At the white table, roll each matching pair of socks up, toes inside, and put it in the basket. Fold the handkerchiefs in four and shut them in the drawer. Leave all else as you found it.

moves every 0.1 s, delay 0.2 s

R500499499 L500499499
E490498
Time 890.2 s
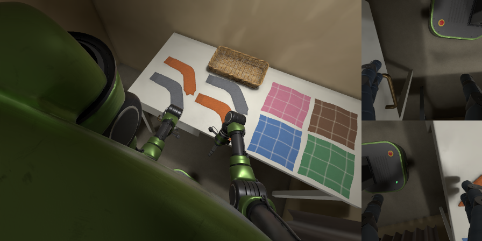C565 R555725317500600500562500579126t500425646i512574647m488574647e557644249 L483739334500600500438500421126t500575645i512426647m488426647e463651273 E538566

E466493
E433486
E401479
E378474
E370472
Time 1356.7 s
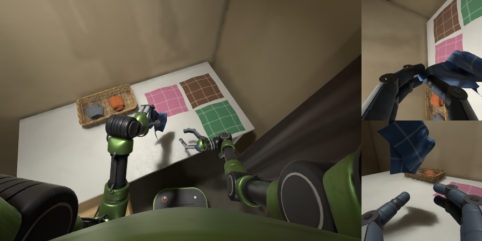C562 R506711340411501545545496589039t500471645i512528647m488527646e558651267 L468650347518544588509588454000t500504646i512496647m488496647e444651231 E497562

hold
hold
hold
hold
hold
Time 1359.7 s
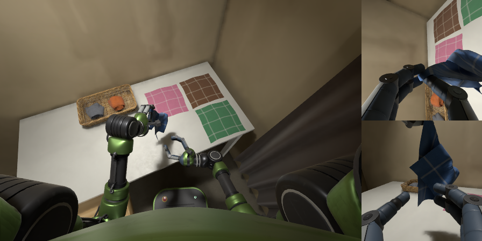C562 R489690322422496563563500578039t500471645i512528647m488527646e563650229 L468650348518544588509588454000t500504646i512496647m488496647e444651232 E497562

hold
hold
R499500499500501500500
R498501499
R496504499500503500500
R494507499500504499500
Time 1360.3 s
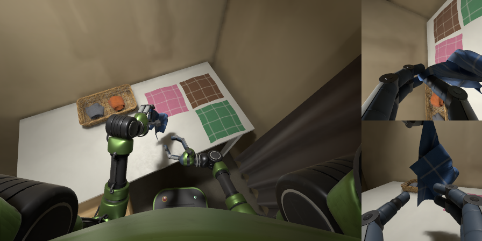C562 R489691322423496563563500578039t500471645i512528647m488527646e563650229 L468650348518544588509588454000t500504646i512496647m488496647e444651232 E497562

R490511499499507499500
R487514498499509499500
R484516498499510500500
R484517498499511499500t500501500i500499500
R484517499499511499500t500504499i500497499m500497499
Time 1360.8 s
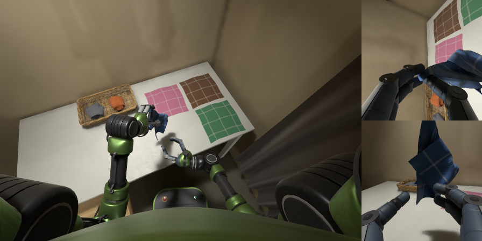C562 R485694323428497569569500572039t500471645i512528647m488527646e566649230 L468650348518544588509588454000t500504646i512496647m488496647e444651232 E497562

R485516499499510499500t500501500i500499500m500499500
R487514499499508499500t500504499i500496499m500496499
R489511499499506499500t500500501i500500501m500500501
R493507498499504499500
R496504498
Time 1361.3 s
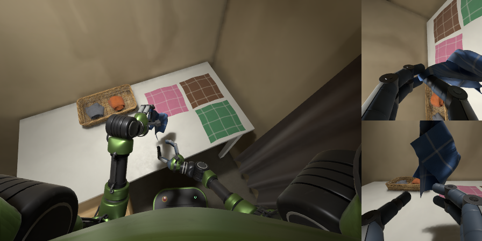C562 R478702323440498580580500560035t500474645i512526646m488526646e569650236 L468650348518544588509588454000t500504646i512496647m488496647e444651232 E497562

R499501499500501500500t500499500
hold
hold
hold
R499500500
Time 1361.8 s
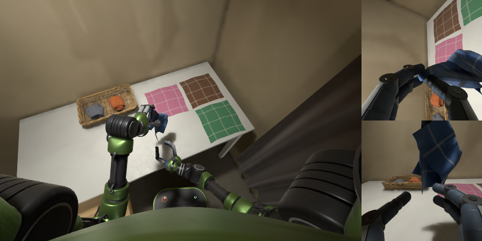C562 R477704322443499582582500557036t500473646i512526647m488526647e570651238 L468650348518544588509588454000t500504646i512496647m488496647e444651232 E497562

R498500501
R497500503
R495500506
R492500510
R489501513
R488501515
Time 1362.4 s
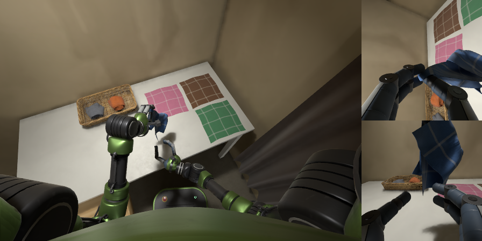C562 R475704324443499582582500557036t500473646i512526647m488526647e568651239 L468650348518544588509588454000t500504646i512496647m488496647e444651232 E497562

R488501515
R489501513
R492501510
R495500506
R497500503
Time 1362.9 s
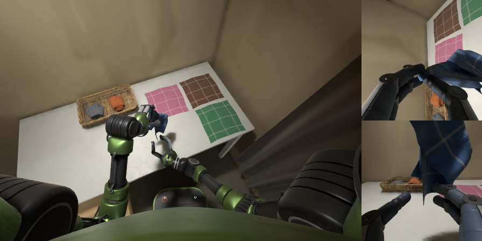C562 R470705331443499582582500557036t500473646i512526647m488526647e563652244 L468650348518544588509588454000t500504646i512496647m488496647e444651232 E497562

hold
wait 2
Rt500502499i500497499m500498499
Rt500507498i500493498m500494498
Rt500502499i500497499m500498499
Rt500507499i500494499m500494499
